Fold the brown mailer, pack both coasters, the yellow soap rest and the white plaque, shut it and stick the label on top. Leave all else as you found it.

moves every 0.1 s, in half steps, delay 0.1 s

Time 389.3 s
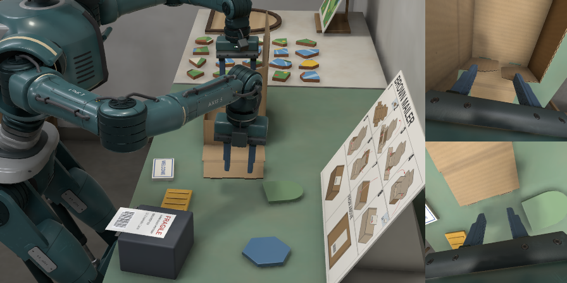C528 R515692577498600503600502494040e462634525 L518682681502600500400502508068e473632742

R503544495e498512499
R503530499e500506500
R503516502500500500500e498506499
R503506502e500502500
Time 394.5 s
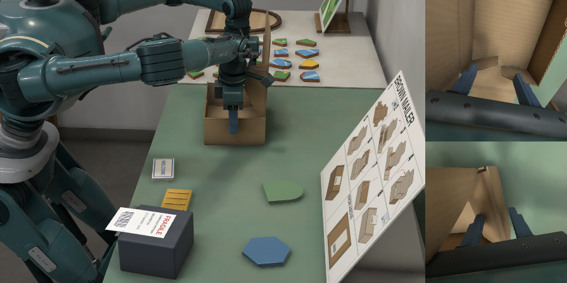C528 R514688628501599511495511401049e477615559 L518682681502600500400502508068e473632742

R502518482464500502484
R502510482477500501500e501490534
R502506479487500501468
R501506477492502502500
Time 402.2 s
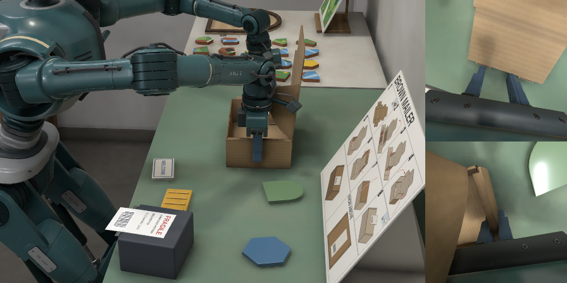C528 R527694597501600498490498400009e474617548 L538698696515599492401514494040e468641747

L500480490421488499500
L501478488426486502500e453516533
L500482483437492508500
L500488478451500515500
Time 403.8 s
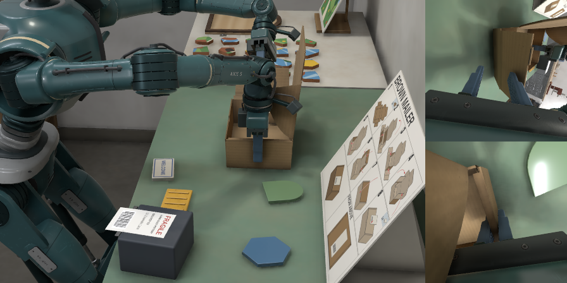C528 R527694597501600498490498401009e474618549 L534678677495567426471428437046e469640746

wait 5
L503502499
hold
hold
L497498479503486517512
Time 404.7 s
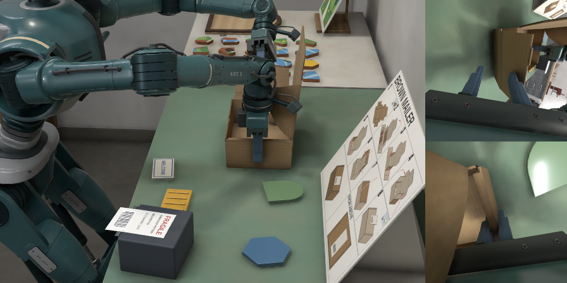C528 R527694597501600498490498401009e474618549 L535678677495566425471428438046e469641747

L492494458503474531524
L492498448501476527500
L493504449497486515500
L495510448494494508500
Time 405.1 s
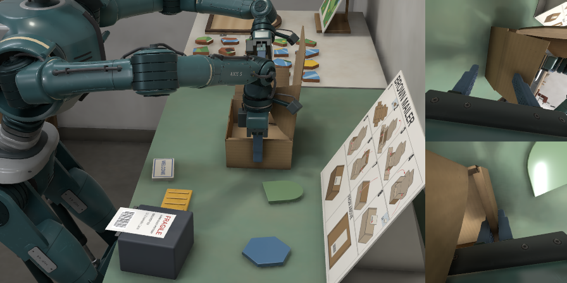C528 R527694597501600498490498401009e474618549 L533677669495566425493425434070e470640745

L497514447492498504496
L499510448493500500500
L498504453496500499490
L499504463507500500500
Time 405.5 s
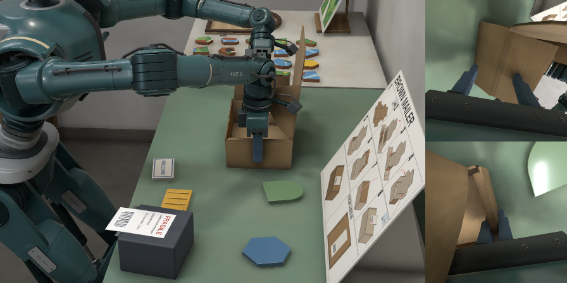C528 R527694597501600498490498401009e474618548 L532679658495562422496422438061e473643741

L499508473520502499500e518474481
L499512477538502497500
L499518480554500496500
L500522486561500496500
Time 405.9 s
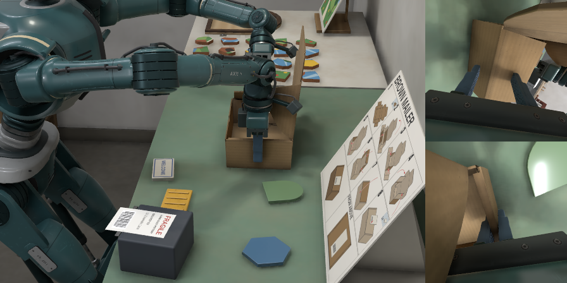C528 R527694597501600498490498401009e475617549 L532681652495577436494436424059e479635735

L501526491561500496495
L501530498558500496500e537454428
L502532504558500496489e531458427
L504530508554500496500e526468426
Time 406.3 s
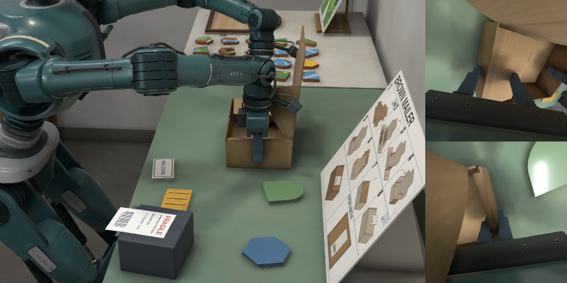C528 R527694597501600498490498401009e474617549 L531686650498597475493475404051e486625720

L505528511548500497490
L504524515541498497500
L502516518534498497484
L502510518523500499500
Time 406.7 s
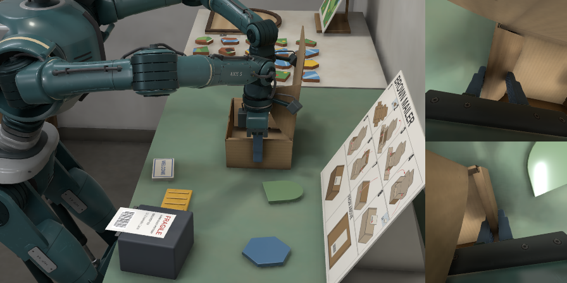C528 R527694597501600498490498401009e474618549 L532690652501600505493505400039e489622710

L502506511511500502490
L502504511506500502490
L502502511503500502490
L502500511499500502490
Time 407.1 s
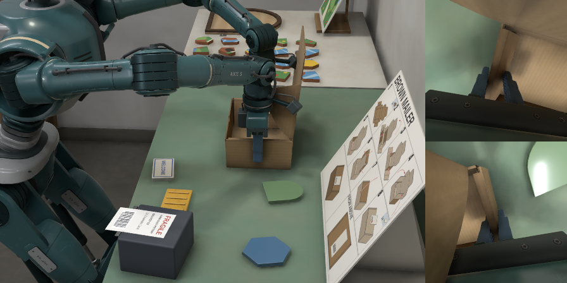C528 R527694597501600498490498401009e474618549 L532690654502599513493513401026e490621708

L500500510493500503490
L500500510489500502490
L502500508483500503490
R498516496 L503500507483498503491
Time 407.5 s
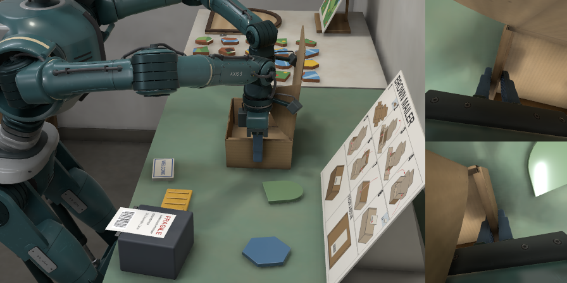C528 R527694597501600498490498401009e475618549 L532690655501600506492506400017e489622712

L501498506486498503493
L502498504492500502494
L502498504497500501495
L502498504497500501495
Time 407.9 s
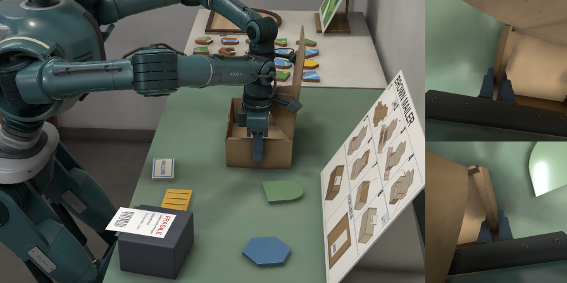C528 R527694597501600498490498401009e475618549 L532690655500600496492496400010e488624717

hold
hold
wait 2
L502500504502498501504
L504504505506498499500
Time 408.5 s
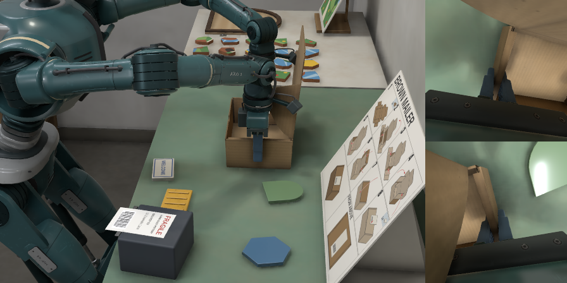C528 R527694597501600498490498401009e475618549 L532690655500600498492498400009e488624716

L503510507506498499500
L503516507
L503524507e502502497
L503532507504500501500
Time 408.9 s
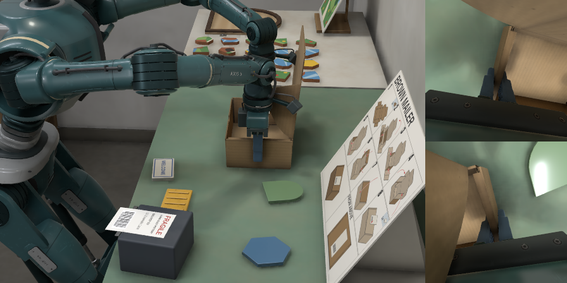C528 R527694597501600498490498401009e475618549 L532690655501600499493499400010e488623715

L501538506
L501540506506498502500
L502532504
L501526506503498502500
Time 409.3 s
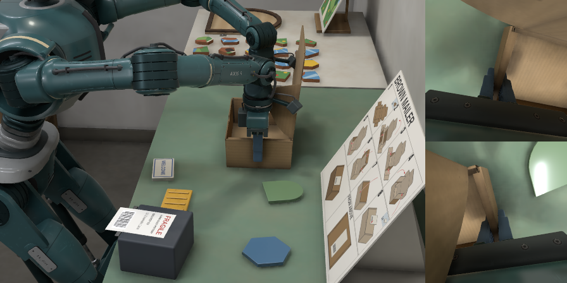C528 R527694597501600498490498401009e475618549 L532693655501600501492501400010e488624714

hold
hold
R503502499500500500500 L503502499500500500500
hold
hold
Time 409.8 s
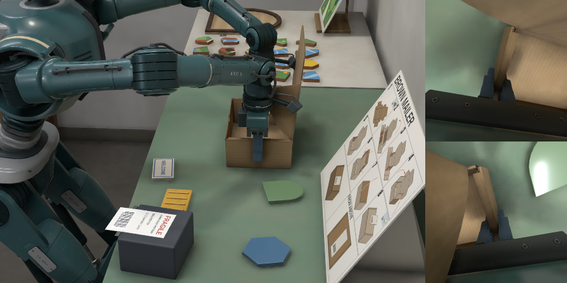C528 R527694597501600498490498401009e475618549 L532693655501600501492502400009e488624714

hold
R500500500500500500500 L500500500
hold
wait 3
R500500500500500500521 L500500500500500500521
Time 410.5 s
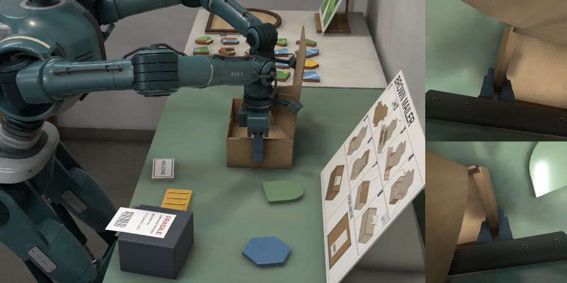C528 R527694597501600498490498400009e475618549 L532693655501600501492501400009e488624714

hold
hold
hold
hold
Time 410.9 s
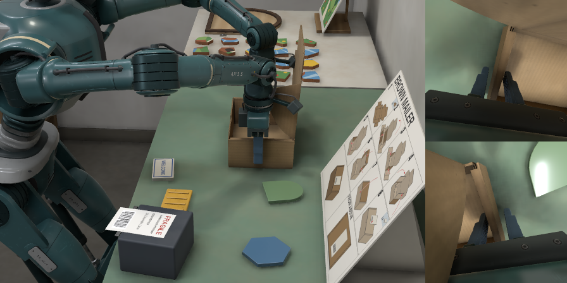C528 R527694597501600498490498400030e474618549 L532693655501600501492501400030e488624714

hold
R498494499497500501500 L499494502502500501500
R498484496496502502500 L499484504503500502500
R495454494 L498454506502502501500
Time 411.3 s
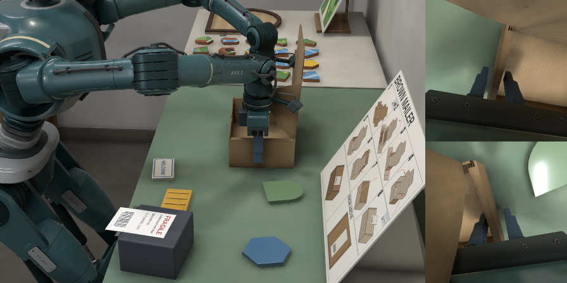C528 R527692597500600497490497401030e474617549 L532691656501600502492502400030e488623714

R497416491499500502500 L497412508500506500500
R491406467499498502540 L494392520498520496510
R484432428500494500540e462464445 L486402539493542493500e468458553
R480466394500492500540e450480424 L483426549490558490500
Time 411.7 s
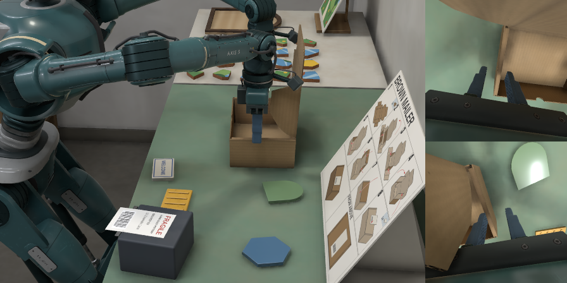C528 R525675589500600496491497400044e469609542 L531671661504600500476501403040e484615721

R479486382500494500540e446496419 L485446550490564490500
R486498379502494501540e449508426 L492462548491564489500
R494500377502492501540 L503470541489562488500
R503500376500492500532 L518474534488562489500
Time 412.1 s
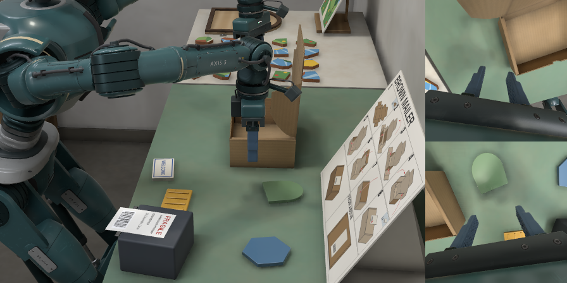C528 R521673562500600498497498400080e457610526 L529661671510599488434497425040e476615735

R511500374500492500500 L531476526490564490500
R519502377500492500500e475514473 L544480518490564490500
R523504378500492500500e487512484 L556484510488564489500
R523516385500492500500e497518491 L564486505489564488500
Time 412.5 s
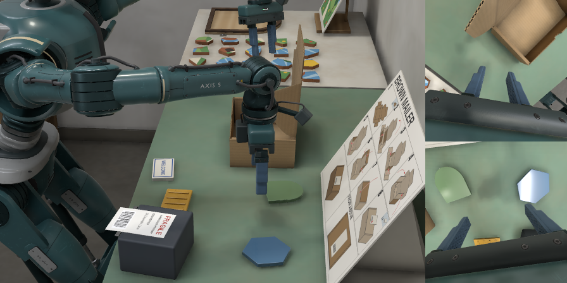C528 R524674535500600499503499400103e451614519 L538657675508596475406498465040e477618735

R520540400500492500500 L565486504489562488500
R514554430500494500500 L555488501492554490500
R509552470500496500500 L540492501494538491500
R503536495 L523496501496522495500
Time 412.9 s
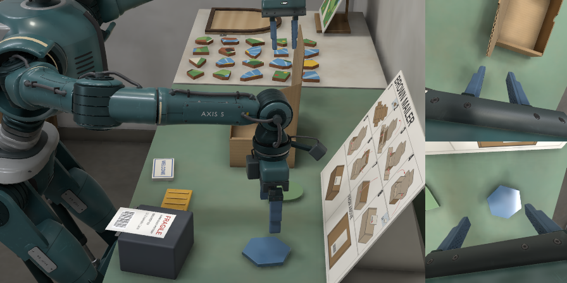C528 R527684519499600500508500400103e453620518 L550654676503594466400504503040e483620726

R501514503
R499502502
L500500500
hold
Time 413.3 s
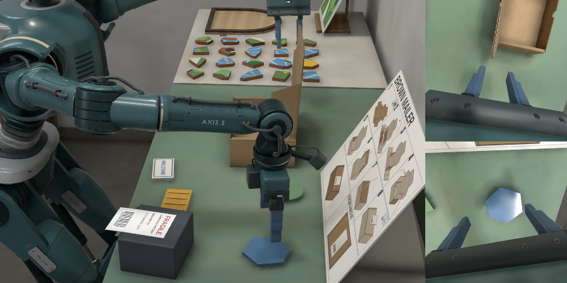C528 R527685520500600500508500400103e453621518 L551654676502594465400505507040e483620725

R500500500500498500500
hold
L497498501
hold
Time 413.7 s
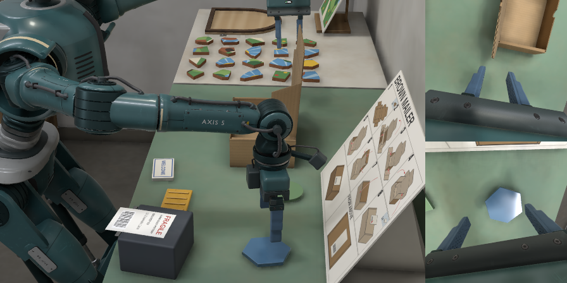C528 R527685520500600499509500400103e453621518 L551654676502594465400505507040e483620725

L500498500
hold
hold
R496514488
R493530476500498500500
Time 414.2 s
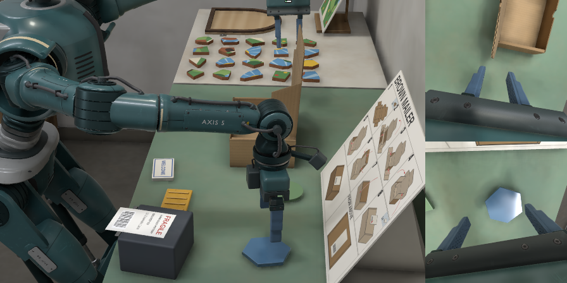C528 R527685520500600499509500400103e453621518 L551653676502594465400505507040e483620725

R493544476
R495550487
R497548493
R499538497500500500468e503510502
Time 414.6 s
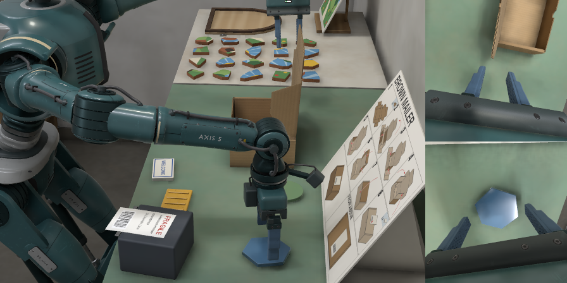C528 R525694515500600499510500400103e452625516 L551653676503594465400505507040e483620725

R500522500
hold
hold
hold
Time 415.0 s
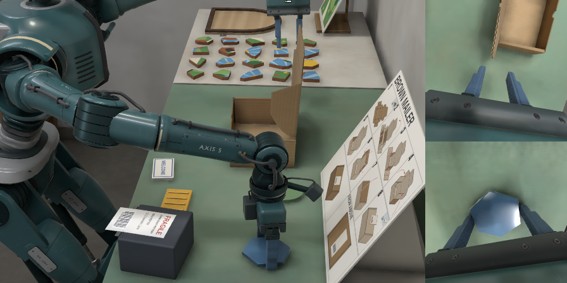C528 R525699515500600499510499400083e452626517 L551653676503594465400505507040e483620725

hold
R500496500
R500484500
R500468500
R500446500
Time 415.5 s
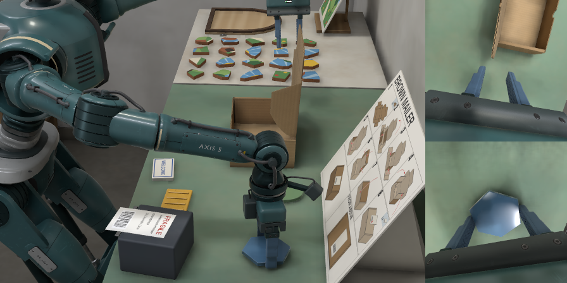C528 R525697515500600499510500400083e452625516 L551653676502594465400505507040e483620725

R500430500
R500436500
R498458499
R500482500
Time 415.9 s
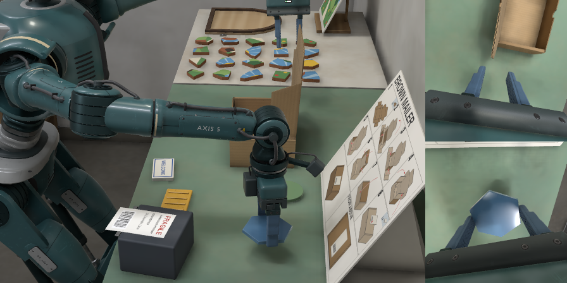C528 R525684515500600500510500400083e451621516 L551653676502594465400505507040e483620725

R500494500
hold
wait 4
R498498499
hold
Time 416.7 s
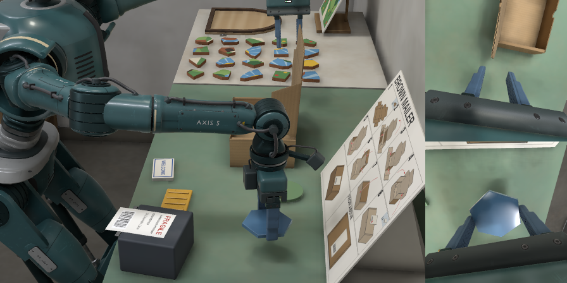C528 R525683515500600500510500400083e450621516 L551653676502594465400505507040e483620725

hold
hold
R499478502e496484502
R496458509
R484454548
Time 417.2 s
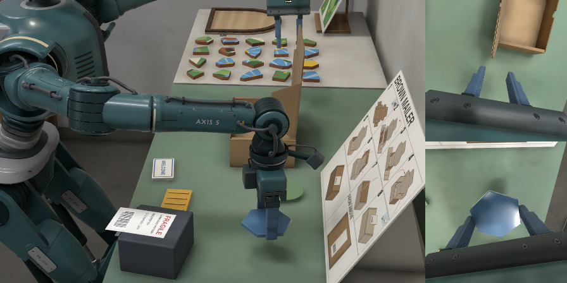C528 R525681515500600500510500400083e450619516 L551654676502594466400505507040e483620725

R471464589
R459478613e483480493
R456492620500498500500e491482499
R457500623e503484507
